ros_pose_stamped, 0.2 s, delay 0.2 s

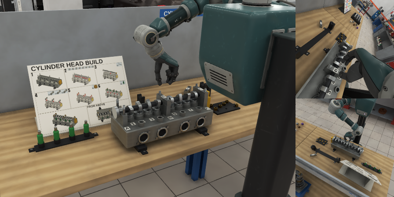R 442 6 229, 2 1 -100, 3 -100 -1, 27, tips 15 26 124, 24 68 125, 7 68 125, -10 40 66, -21 39 59. Base. Camera -462 587 640, 79 -44 -42, -48 -88 3
pose: {position: {x: 0.4421, y: 0.0064, z: 0.2287}, orientation: {x: -1.000, y: -0.013, z: -0.009, w: 0.006}}
gripper: {position: 0.0272}
thumb: {thumb_x: 0.0145, thumb_y: 0.0261, thumb_z: 0.1244}
index: {index_x: 0.0240, index_y: 0.0683, index_z: 0.1254}
middle: {middle_x: 0.0066, middle_y: 0.0682, middle_z: 0.1251}
ring: {ring_x: -0.0098, ring_y: 0.0403, ring_z: 0.0661}
little: {little_x: -0.0211, little_y: 0.0387, little_z: 0.0593}
base: {forward: 0.0000, left: 0.0000, turn_left: 0.000}

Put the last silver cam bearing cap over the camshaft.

pose: {position: {x: 0.4414, y: 0.0100, z: 0.2289}, orientation: {x: -1.000, y: -0.013, z: -0.009, w: 0.005}}
gripper: {position: 0.0274}
thumb: {thumb_x: 0.0147, thumb_y: 0.0259, thumb_z: 0.1244}
middle: {middle_x: 0.0066, middle_y: 0.0683, middle_z: 0.1251}
ring: {ring_x: -0.0099, ring_y: 0.0406, ring_z: 0.0659}
little: {little_x: -0.0209, little_y: 0.0386, little_z: 0.0593}
base: {forward: 0.0081, left: -0.0160, turn_left: 0.000}
